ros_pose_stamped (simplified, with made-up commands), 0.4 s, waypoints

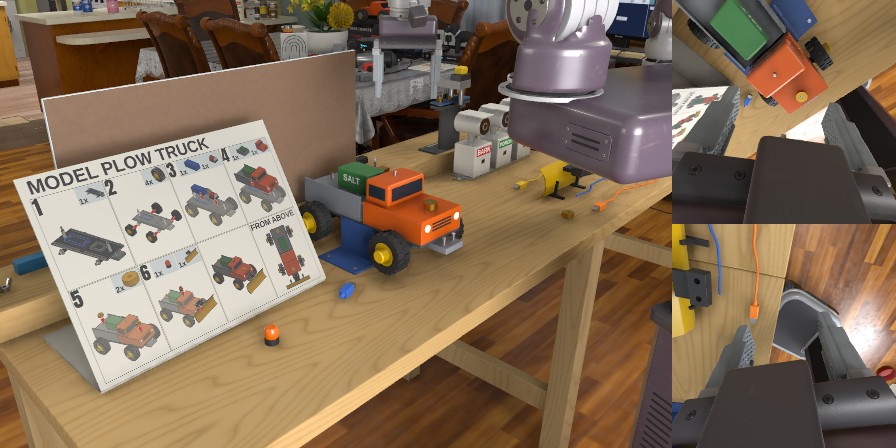R 350 -340 970, 1 0 -100, -73 -69 -1, 66. L 374 230 1109, 1 0 -100, -50 -87 -1, 85. Base. Camera -576 747 1329, 85 -34 -40, -38 -93 -2
right_pose: {position: {x: 0.3504, y: -0.3401, z: 0.9698}, orientation: {x: -0.918, y: 0.396, z: -0.004, w: 0.003}}
right_gripper: {position: 0.0656}
left_pose: {position: {x: 0.3742, y: 0.2299, z: 1.1087}, orientation: {x: -0.966, y: 0.258, z: -0.004, w: 0.003}}
left_gripper: {position: 0.0852}
base: {forward: 0.0000, left: 0.0000, turn_left: 0.000}

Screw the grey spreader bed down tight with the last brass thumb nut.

right_pose: {position: {x: 0.3502, y: -0.3394, z: 0.9702}, orientation: {x: -0.917, y: 0.398, z: -0.004, w: 0.001}}
left_pose: {position: {x: 0.3741, y: 0.2073, z: 1.0949}, orientation: {x: -0.966, y: 0.258, z: -0.004, w: 0.003}}
left_gripper: {position: 0.0452}
